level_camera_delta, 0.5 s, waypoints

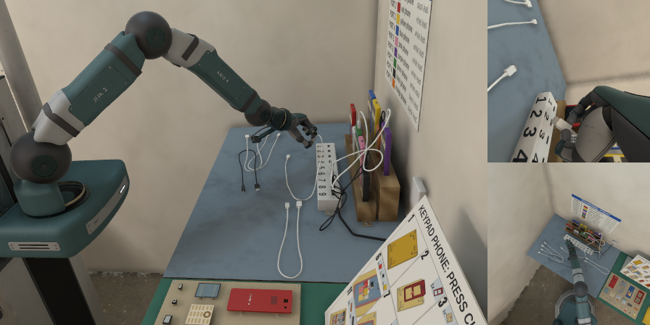R 163 520 1087, 62 78 -11, 41 -21 89, 4, tips 18 33 107, 18 59 109, 6 45 63. Base. Camera 606, -5 46 89, 99 11 0

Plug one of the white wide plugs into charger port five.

R506487446456476457496t502519489i504482488m500500500
